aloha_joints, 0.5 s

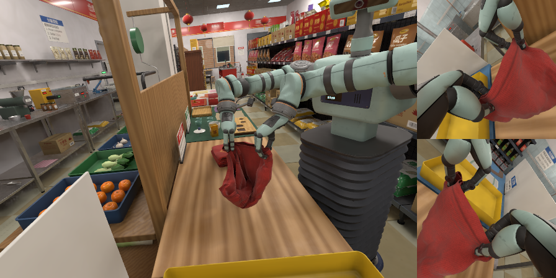R joints 79 38 -56 77 99 -75 23, 590 -41 1061, 0 0 -100, 64 77 0, 0, tips 11 30 106, 18 42 106, 3 44 107. L joints 100 46 -88 102 87 -83 109, 536 61 1062, 0 0 -100, -100 -1 0, 0, tips 11 -38 102, 20 -46 105, 3 -48 105. Torso joints 295. Base. Camera 897 460 1333, -39 -84 -37, -89 45 -10
[1.753, 0.809, -1.538, 1.780, 1.522, -1.455, 1.909, 0.00, 0.011, -0.038, 0.102, 0.020, -0.046, 0.105, 0.003, -0.048, 0.105, 1.380, 0.667, -0.978, 1.353, 1.732, -1.301, 0.397, 0.01, 0.011, 0.030, 0.106, 0.018, 0.042, 0.106, 0.003, 0.044, 0.107, 0.295, 0.000, 0.000, 0.000]

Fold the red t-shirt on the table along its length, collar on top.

[1.703, 0.739, -1.516, 1.569, 1.491, -1.376, 1.742, 0.00, 0.016, -0.056, 0.092, 0.016, -0.030, 0.097, 0.004, -0.041, 0.101, 1.420, 0.533, -0.947, 1.029, 1.769, -1.287, 0.176, 0.00, 0.016, 0.065, 0.090, 0.015, 0.022, 0.095, 0.004, 0.030, 0.100, 0.295, 0.000, 0.000, 0.000]
